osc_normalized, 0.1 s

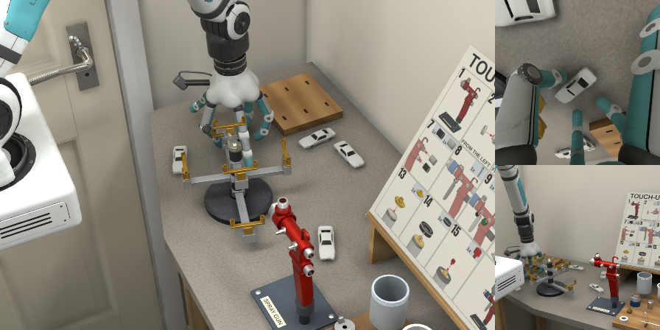R 519 164 25, 1 -6 -100, 99 10 0, 60, tips 0 -38 146, 111 -36 131, 23 31 146, -22 31 147, -110 -35 132. Base. Camera 68 -989 1030, 28 70 -66, 91 -41 -4

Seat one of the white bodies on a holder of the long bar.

[-0.005, 0.002, -0.018, 0.000, 0.000, 0.000, 0.24, 0.000, 0.000, 0.000, 0.000, 0.000, 0.000, 0.000, 0.000, 0.000, 0.000, 0.000, 0.000, 0.000, 0.000, 0.000, 0.000, 0.000, 0.000]
